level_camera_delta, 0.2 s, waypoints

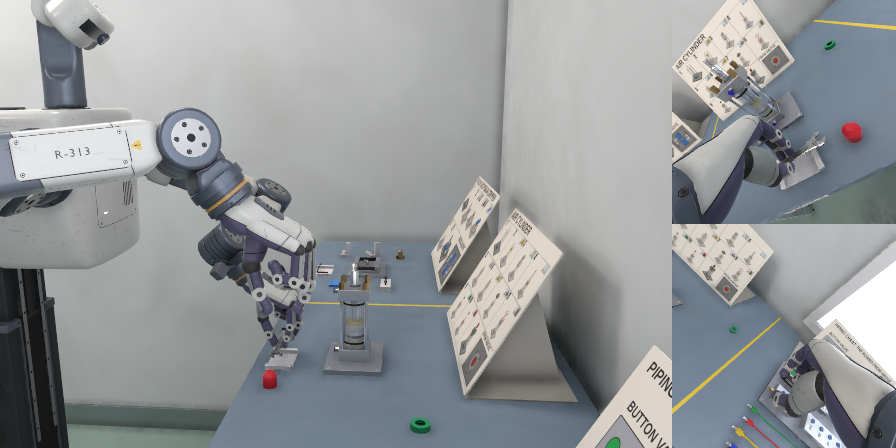R -67 244 706, 0 100 0, 100 0 9, 12, tips 15 28 124, 16 66 126, 7 44 74, -10 40 66, -22 39 60. L -115 470 1143, 5 100 -1, -100 5 7, 6, tips 15 -35 125, 24 -55 126, 6 -55 125, -10 -42 56, -22 -42 51. Base. Camera 517, 0 20 98, 100 1 0

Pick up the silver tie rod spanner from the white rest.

R500500500500500500501t500500500i500500500m500499500r500500500l500500500 L501472499500500500494t501483495i498508497m500508496r500500500l501501501
